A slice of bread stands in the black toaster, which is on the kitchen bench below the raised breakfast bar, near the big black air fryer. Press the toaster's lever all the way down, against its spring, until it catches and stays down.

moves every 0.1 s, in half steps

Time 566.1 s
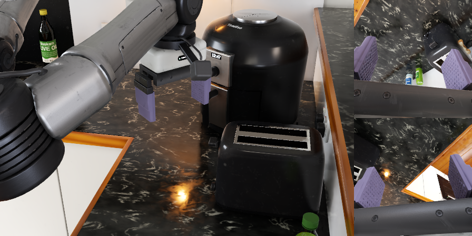C529 R498586418500600501417501444094e455560352 L480594527500600500593500537094e412548572

L500500500500500500460
L508506494499502496460
L523514488498506487460
L544534474498512474500
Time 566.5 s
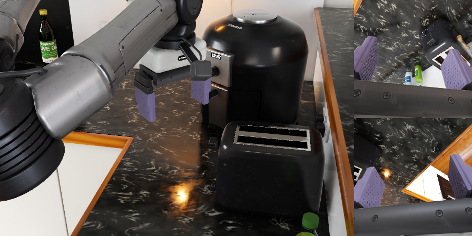C529 R498586418500600501417501444094e455560352 L483596526507600499594494534088e413548572

L568558457498520460460
L579578447499526451460
L581586448501528450460
L576588451504526455460
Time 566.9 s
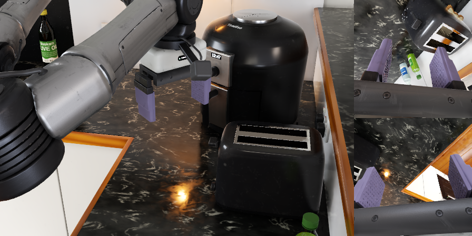C529 R498586418500600501417501444094e455560352 L500612516538593496591464517052e421552571

L572592451504524459460
L568596457507524464460
L565598462510524469462
L558590468510522476500
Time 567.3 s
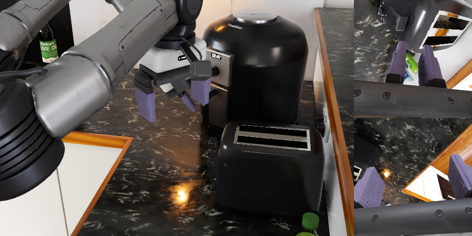C529 R498586418500600501417501444094e455560352 L514632507557582493582443500016e437554565

L547578477509518484500
L531556487507512492500
L519536493506508495500
L511518497
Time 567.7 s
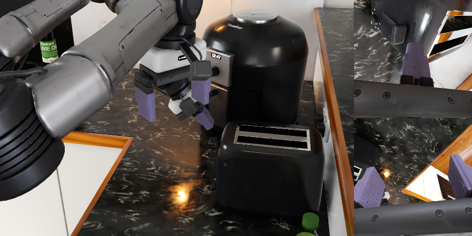C529 R498586418500600501417501444094e455560352 L520642505561579492578439490000e447560560

L504508499
hold
hold
L502506501
L504516501500502500500
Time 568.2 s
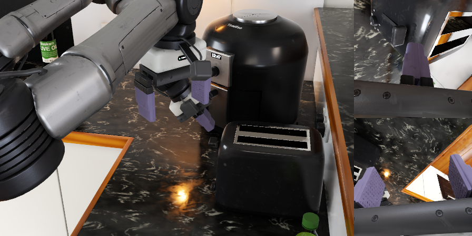C529 R498586418500600501417501444094e455560352 L520643505561579492578438490000e448561559

L504532499
L504544499
L503550499
L500550500
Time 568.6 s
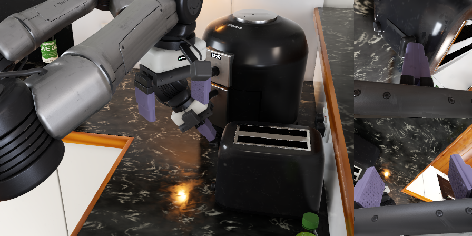C529 R498586418500600501417501444094e455560352 L521651504561579492578439490000e451566559

L499550502
L499552502
L500552500
L498550499
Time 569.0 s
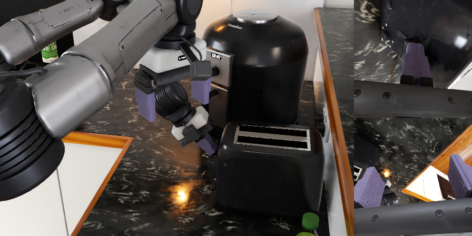C529 R498586418500600501417501444094e455560352 L521662505561579492578438490000e454573558

L497544501e520514483
L497538501e522498478
L500526500e520490477
L500516500e514492483
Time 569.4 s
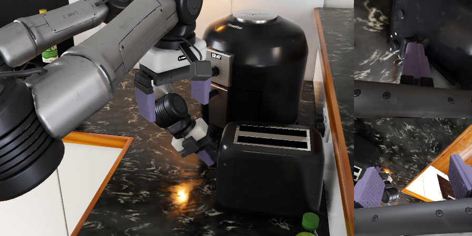C529 R498586418500600501417501444094e455560352 L521670505561579492578438490000e458575554

hold
hold
hold
L493492502
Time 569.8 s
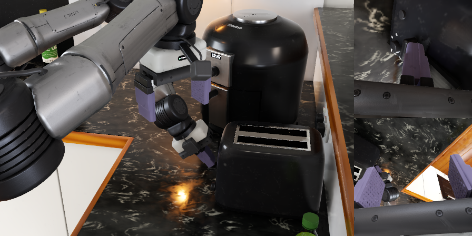C529 R498586418500600501417501444094e455560352 L521670505561579492578438490000e459574553

L483480501500500500540
L465460499500500500540
L448444498500500500540
L439436495500500500540
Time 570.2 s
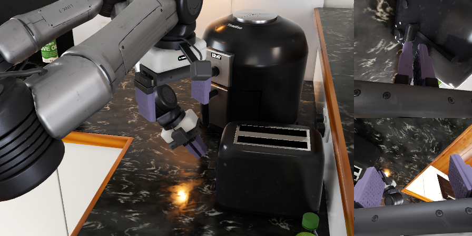C529 R498586418500600501417501444094e455560352 L513661504561579492578438490011e454569558

L433440492500500500540
L432442489500500500540e454466525
L432444489500500500540
L438448489500500500540
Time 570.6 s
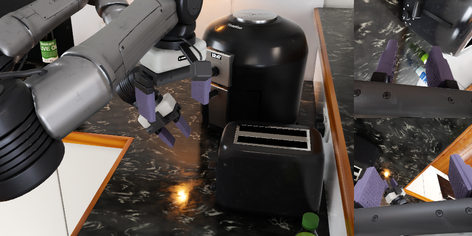C529 R498586418500600501417501444094e455560352 L499649502561578491578438490047e444563564

L448456492502500501540
L463468492502500501540
L478480495500498500533
L490490499
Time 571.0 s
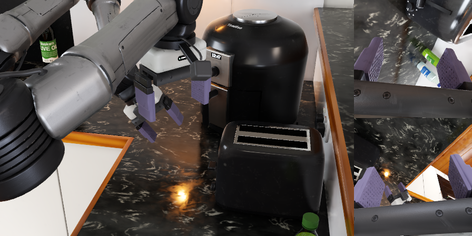C529 R498586418500600501417501444094e455560352 L492643501561579492578438490083e438560566

L496498499
hold
hold
hold
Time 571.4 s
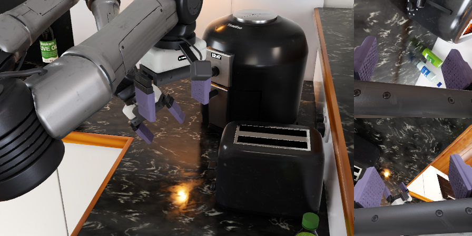C529 R498586418500600501417501444094e455560352 L491643501561579492578438490093e438560567

hold
hold
hold
hold
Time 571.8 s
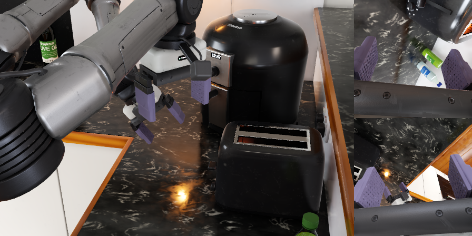C529 R498586418500600501417501444094e455560352 L491643501561579492578438490093e438560566

hold
hold
hold
hold
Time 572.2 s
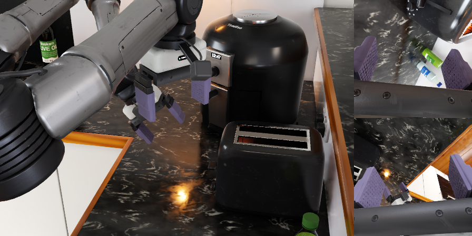C529 R498586418500600501417501444094e455560352 L491643501561579492578438490093e438560566

done
